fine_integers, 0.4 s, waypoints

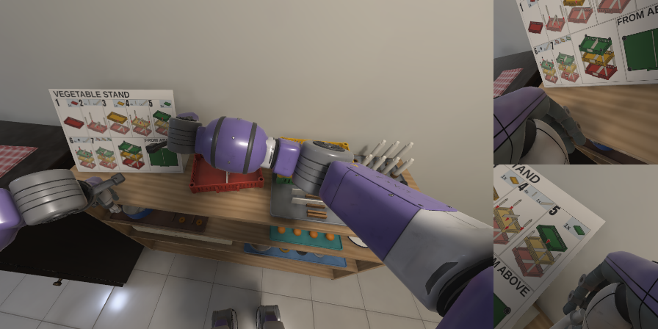R 558 156 153, 37 8 -93, 91 18 38, 9, tips 14 34 124, 24 59 125, 6 58 125, -10 43 56. L 350 352 99, 0 0 -100, -76 -65 0, 27, tips 15 -26 124, 24 -68 125, 6 -67 125, -10 -41 66. Base. Head -4 50. Camera 107 -6 529, 64 -5 -76, -7 -100 0
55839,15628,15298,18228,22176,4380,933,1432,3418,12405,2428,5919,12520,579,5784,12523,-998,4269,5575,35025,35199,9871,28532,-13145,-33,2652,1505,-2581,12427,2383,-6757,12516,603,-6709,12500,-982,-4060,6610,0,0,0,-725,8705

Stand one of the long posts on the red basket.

55853,15828,14498,18228,22175,4378,0,1441,4459,12091,2296,5320,12315,574,5269,12306,-996,4273,5568,35022,35171,9950,28532,-13146,-35,2771,1470,-2508,12435,2380,-6735,12555,581,-6592,12490,-989,-4002,6623,8,0,1,-710,8695
